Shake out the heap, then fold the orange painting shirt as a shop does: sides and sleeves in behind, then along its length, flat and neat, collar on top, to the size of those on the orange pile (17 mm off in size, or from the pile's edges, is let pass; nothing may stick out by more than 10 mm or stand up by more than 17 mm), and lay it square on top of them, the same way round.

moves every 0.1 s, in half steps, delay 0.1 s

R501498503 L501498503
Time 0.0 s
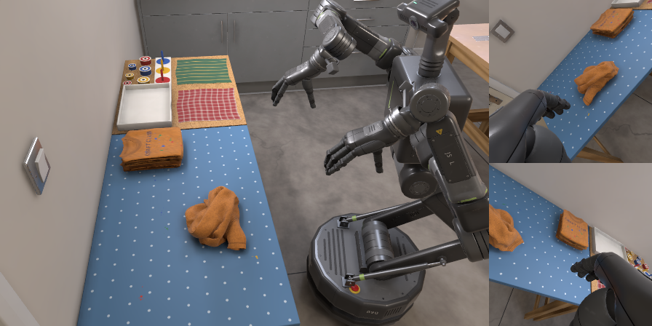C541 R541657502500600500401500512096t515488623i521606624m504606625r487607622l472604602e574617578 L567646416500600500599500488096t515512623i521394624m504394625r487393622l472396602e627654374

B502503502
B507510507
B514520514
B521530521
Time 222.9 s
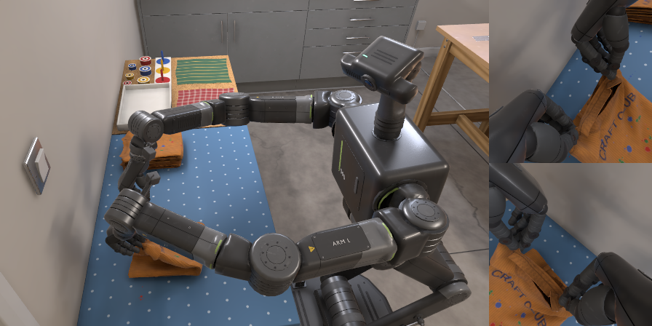C541 R436694427537592487413529459000t512547622i521546624m504558627r487547622l473549610e496660496 L439694397533594512586475456000t517449620i517440626m504450623r488451622l472449610e517653353

R487524501500500504500 L487522499500500511500
R488524501500500504500 L487524501500500511500
R489526500500500504500 L487526501500500509500
R491526500 L488528501501500507500
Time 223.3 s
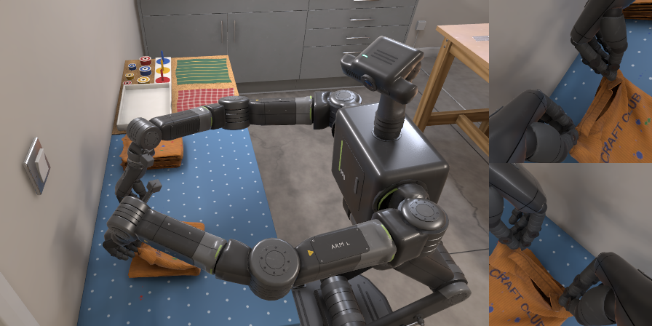C541 R432701427534593487413526459000t512547623i521546624m504558627r487547622l473549610e496662495 L435700397526596512588482456000t517449620i517440626m504450623r488451622l472449610e517656353

R491526500 L491528500
R493524501499500502500 L492526499
R493524501 L494524499
R495524502 L495524502
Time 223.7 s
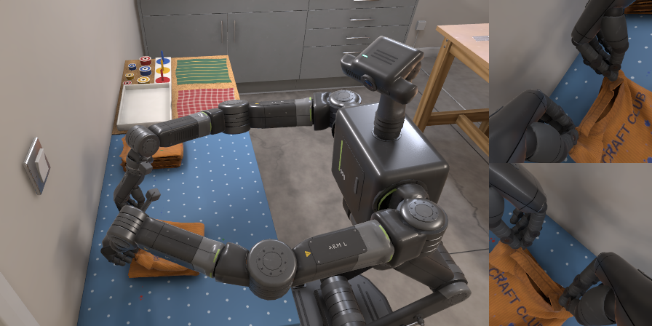C541 R430706427533593487412525459000t512547622i521546624m504558627r487547622l473549610e496665493 L433706397524596512588484456000t517449620i517440626m504450623r488451622l472449610e516659355

R496524500 L495524502499500502500
R498522499 L496522500
R498518499 L498520499
R500516500 L500516500
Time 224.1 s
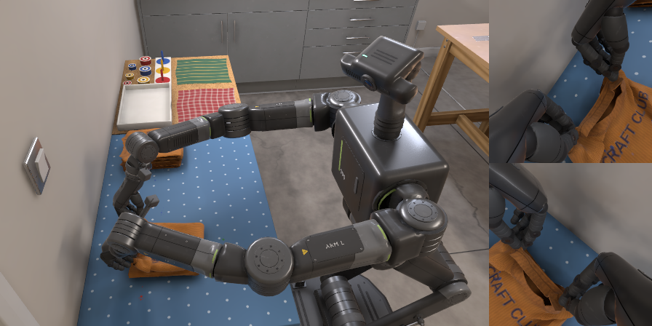C541 R428712427533593487412525459000t512547622i521546624m504558627r487547622l473549610e496667492 L431712397523597512588484456000t517449620i517440626m504450623r488451622l472449610e516662358

R500512500 L500514500
R500506500 L502506501
hold
hold
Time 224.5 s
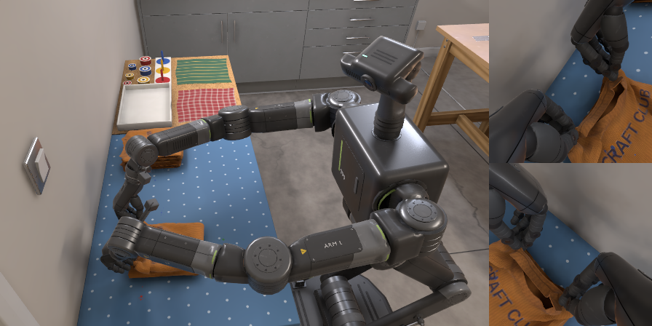C541 R428714427533594487412525459000t512547622i521546624m504558627r487547622l473549610e497668490 L431714397523597512588484456000t517449620i517440626m504450623r488451622l472449610e516663359

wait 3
R504498502
hold
R504496500
R504496500
hold
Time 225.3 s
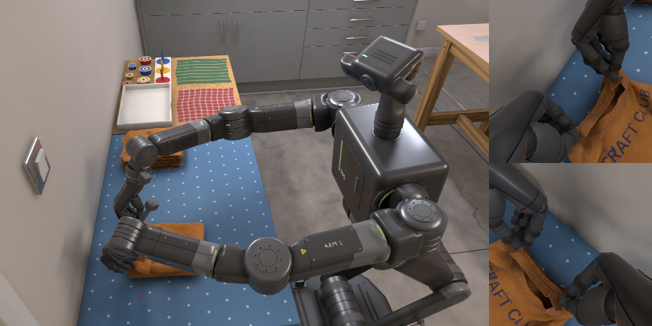C541 R428714427533594487412525459000t512547622i521546624m504558627r487547622l473549610e497668491 L431714397523597512588484456000t517449620i517440626m504450623r488451622l472449610e516663359

L503498499
R504502502 L503502499501500503500e497496503
R503508503501500503500 L504506502500500504500
R501512507 L504508500499500506500
R501512507500500504500 L504510500501500507500
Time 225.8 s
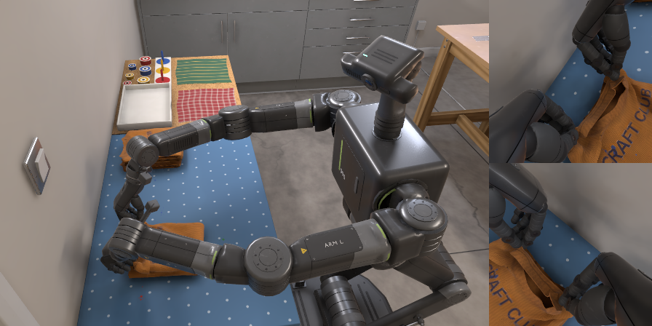C541 R428715428532594487412524459000t512547622i521546624m504558627r487547622l473549610e497669491 L430715397522597512589486456000t517449620i517440626m504450623r488451622l472449610e516663358

R501510507 L503508499501500507500
R502508505501500503500 L503508499502502505500
R503504503
hold
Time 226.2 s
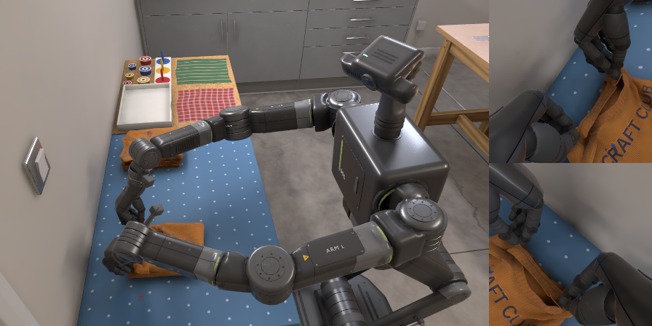C541 R428718429530595487412523459000t512547622i521546624m504558627r487547622l473549610e497671493 L430718397517598512589490456000t517449620i517440626m504450624r488451622l472449610e517665355

L502496501499500502500
hold
hold
hold
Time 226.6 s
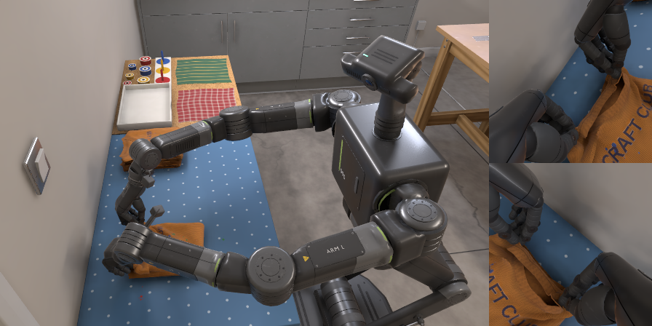C541 R428718429530595487411523459000t512547622i521546624m504558627r487547622l473549610e497671493 L430718397517598512589491455000t517449620i517440626m504450624r488451622l472449610e517665355

R500498500t506523489i499490495m501488495r500501500l499502500 L502498501t501486492i503520492m500503498r500498500l500499500
Rt504506497i500501499m500494497r500506500l500505500 L501498503500498500500t499500499i503512495m500498500r500495500l500495500
R499496497499502502500t503495501i500506501m500496498r500507500l500507500 L501498503t498512503i503505498m500494501r500493500l500494500
Rt503487502i500512502m500502498r500509500l500511500 L499496502t496518504i501500499m500489502r500490500l500491500
R498498499t504490502i500507501m501497498r500504500l500505500 L499496502t495518505i501502499r500494500l500495500
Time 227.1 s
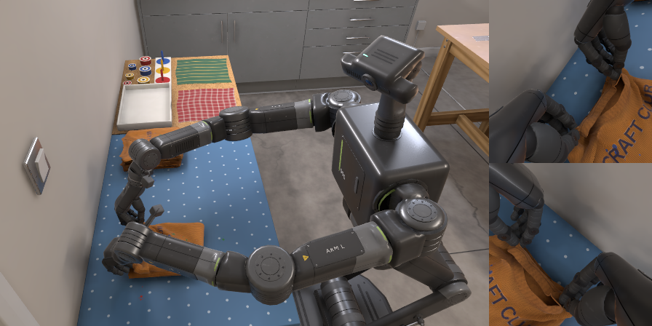C541 R427718429530595487411522460000t512546622i521549624m503558627r487552622l473553610e497671493 L430718397517598512589490456000t519451620i520440626m504449623r488447622l473445610e517665356

Rt505485502i500512501m501503498r500507500l500508500 L499496502t497516503i501496500m500490502r500493500l500492500
R499498497t501496500i500505500m500500499r500503500l500502500 Lt499505501i500497500m500497500r500497500l500496500
R499496497t500494500i500511500m500507500r500508500l500506500 L499498502t501504500i500494500m500496500r500494500l500493500
R499496497t499500500i500506500m500504501r500503500l500503500 L499498502t501499499i500498500m500500499r500498500l500498500
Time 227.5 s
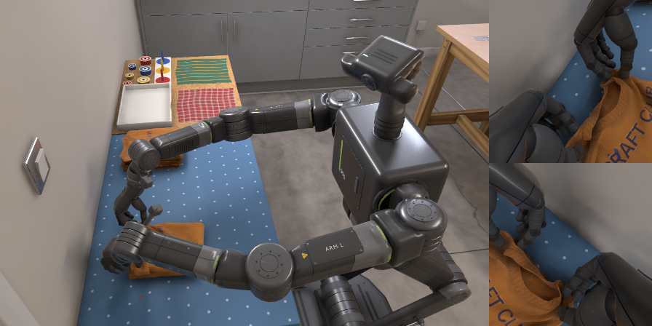C541 R426719429529595487411522460012t516532625i521559625m504559625r487559622l473562610e497670492 L429718397517598512589490456018t514471625i521439625m504437626r488438622l472437610e517665357

Rt499494500i500507500m500508501r500507500l500507500 L501496503t501503499i500495500m500496500r500495500l500495500
R501498498t499498500i500501500m500502500r500503500l500504500 L501496503t500501500i500498500m500498500r500498500l500498500
R499498497t500495500i500503500m500505500r500506500l500506500 Lt500504500i500496500m500496500r500496500l500496500
L500498500
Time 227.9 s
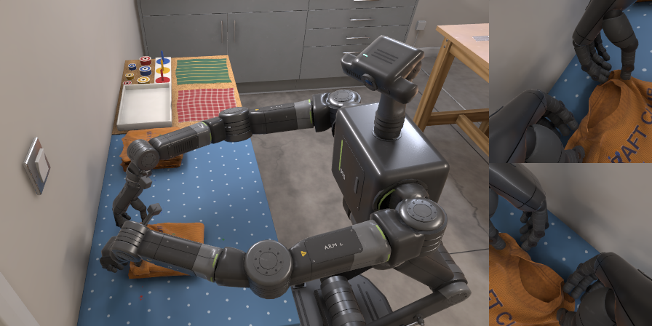C541 R426719428529595487411522460023t515529624i521567625m504566625r487565622l472567610e497670491 L428718398517598512589490456023t515472624i521434625m504434625r488434622l472432610e516665359

Rt500497500
hold
hold
hold
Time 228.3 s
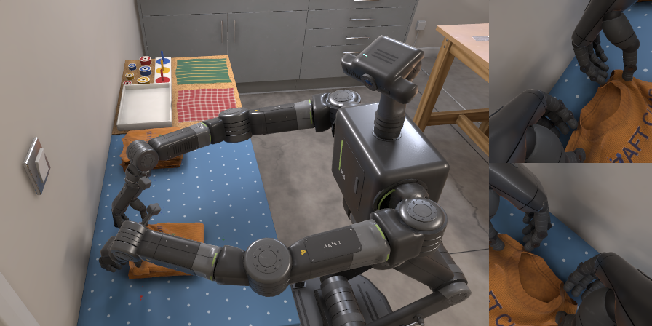C541 R425719428529595487411522460028t515526624i521568625m504569625r487569622l472571610e497670490 L428718398517598512589490456028t515475624i521432625m504432625r488431622l472430610e516665360

R498488499 L501488503
R493478497 L498478505
R494468495500498500500 L496470505
R499466497499498502500 L499468502499500502500
R505464502501500507500e498482519 L506464496498500505500
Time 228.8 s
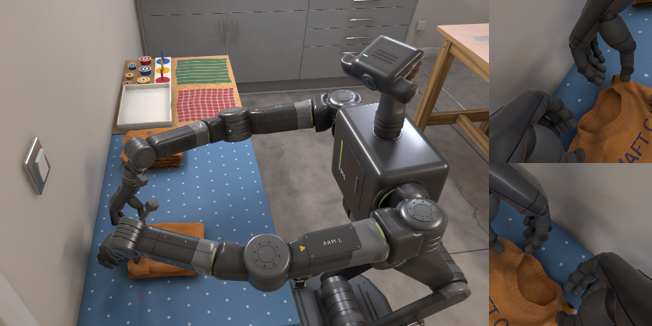C541 R424716428529595487411522460028t515526624i521569625m504569625r487569622l472571610e497668487 L427715399517598512589490456028t515475624i521432625m504432625r488431622l472430610e515663362

R515462507501500513500 L515462491499500508500
R526460510500500520500 L523462484501500512500
R534464513500500524500 L529466480501500513500
R534464513501500518500 L531466481501500512500
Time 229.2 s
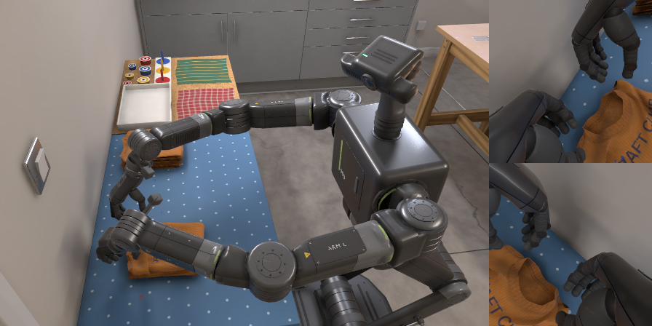C541 R426708428521597487410514459028t515526624i521569625m504569625r487569622l472571610e497666497 L428707397511599512590495456028t515475624i521432625m504432625r488431622l472430610e517661352

R533466510 L529468484
R531470509499500502500 L524470485
R532474512 L524474486e511482476
R532476512 L523476488
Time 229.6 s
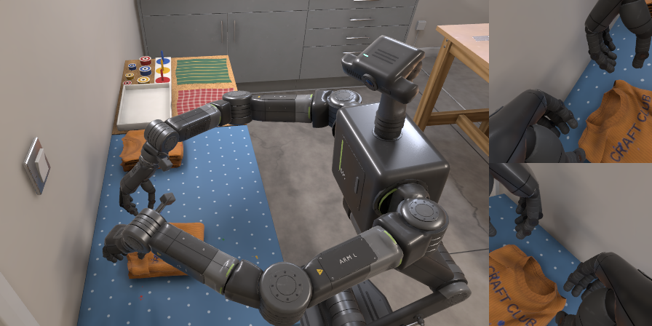C541 R432701431512598487409506460028t515526624i521569625m504569625r487569622l472571610e499665507 L434701393506599512590500456028t515475624i521432625m504432625r488431622l472430610e522659341

R531476509 L524478491
R527482508 L521482492
R524486506 L516484494
R514492504 L511490496
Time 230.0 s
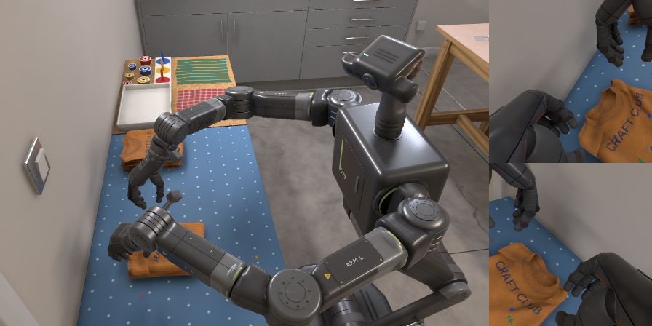C541 R438697433512598487409506460028t515526624i521569625m504569625r487569622l472571610e500664513 L438697391506599512590500456028t515475624i521432625m504432625r488431622l472430610e525657336

R505496502
hold
hold
hold
R501506494499506502500t500499500i500501500r500501500 L504508506499496502500t500501500i500499500m500499500r500499500l500499500
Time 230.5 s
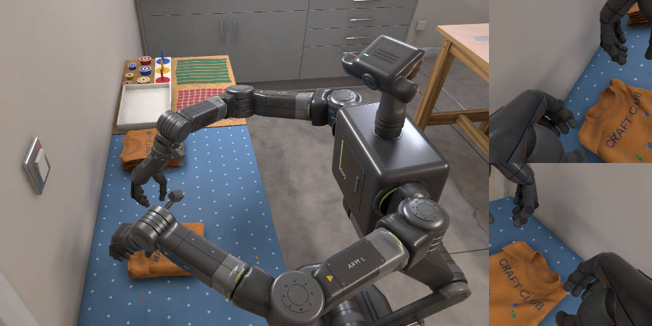C541 R440696434512598487409506460028t515526624i521569625m504569625r487569622l472571610e500664514 L439696391506599512590500456028t515475624i521432625m504432625r488431622l472430610e525656335

R501514487499514502500t500497500i500502500m500502500r500502500l500502500 L503516512500492504500t500502500i500497500m500497500r500497500l500497500
R500524485497520503500 L503524517501490507500
R498528484497522503500i500502500m500502500r500502500l500502500 L503526517500490509500t500503500l500497500
R498532484497522503500t500498500i500502500m500502500r500502500l500503500 L505532518500490509500t500503500i500498500m500498500r500498500l500498500
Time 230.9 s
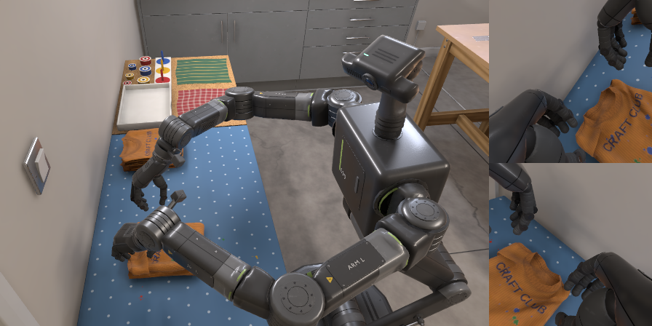C541 R439698432511598486406505466031t515524624i521570625m504570625r487570622l472572610e500665513 L439699392504599512591502459031t515476624i521430625m504430625r488430622l472428610e526658334

R500532485498520504500t500498500i500502500m500502500r500502500 L506534516501492507500t500503500i500498500m500498500r500498500l500498500
R500536489499516502500t500497500i500503500m500503500r500503500l500503500e499514488 L505538513502494505500t500503500i500497500m500497500r500497500l500497500
R501538492499512502500e500514491 L503538508500494504500
R499538497e502518496 L502538505
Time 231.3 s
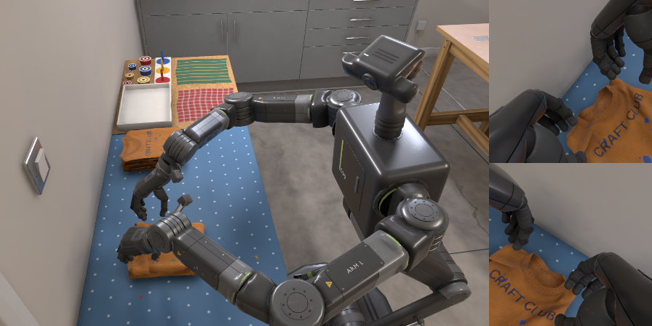C541 R439707428506598482402503481036t515521624i521573625m504573626r487573622l472575610e500669510 L439707396497599513594508466037t515479624i521427625m504427625r488427622l472425610e527662334

R503536499e503520497 L503536503
R502534501e503518497 L502536501
R502532501e503516497 L502532501
R502530501 L502528501
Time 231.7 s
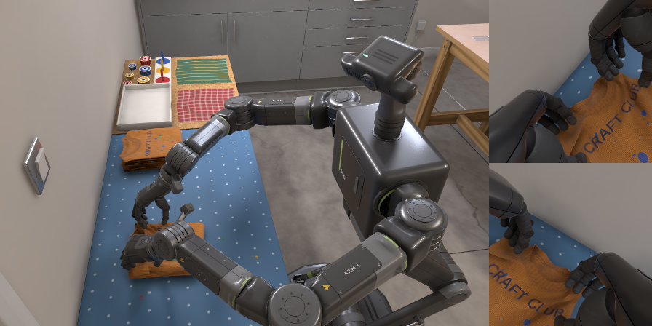C541 R438715428505598482401502484039t515520624i521574625m504574626r487575622l472576610e501673509 L439715397496599513594508468040t515480624i521426625m504426625r488425622l472423610e527666334

R503522499 L503522499
R503510499 L503512499
hold
hold
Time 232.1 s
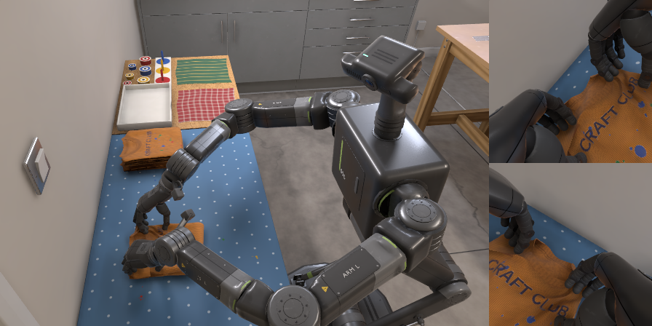C541 R438720428505598482401502484039t515520624i521574625m504574626r487575622l472576610e501675509 L439720397496599513594508467039t515480624i521426625m504426625r488425622l472423610e527668335

R502498501
hold
hold
R502498501 Lt501501500
L500498500
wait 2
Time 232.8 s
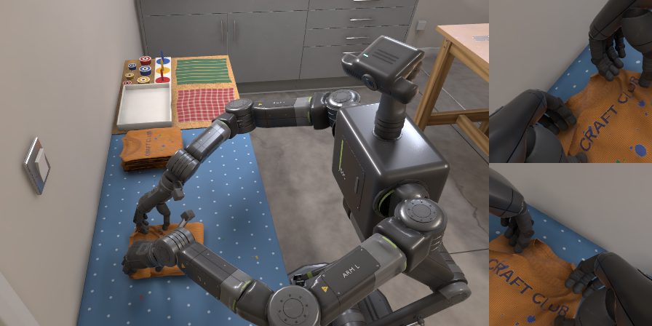C541 R438720428505598482401502484039t515520624i521574625m504574626r487575622l472576610e501675509 L439721397496599513594508468040t515481624i521426625m504426625r488425622l472423610e527668335

hold
Lt500500501
R502500501 L502500501
R502502501 Lt499500501
R502502501 L504500502
R503502499498502499500 L504500502t499500500
R503502499
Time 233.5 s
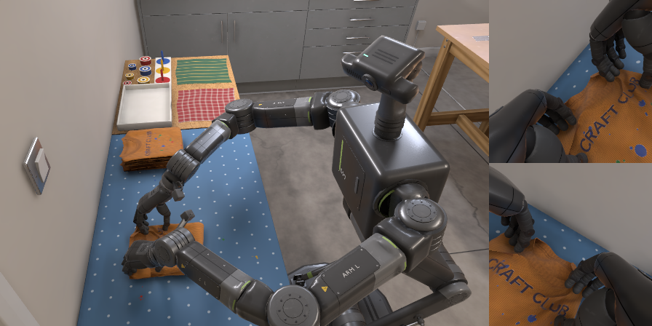C541 R438721428505598482401502484039t515520624i521574625m504574626r487575622l472576610e501675509 L439721397496599513594508468040t515481625i521426625m504426625r488425622l472423610e527668335

R500502500 L502500501502500501500t500500499
L502500501
R502502501 L503502499
hold
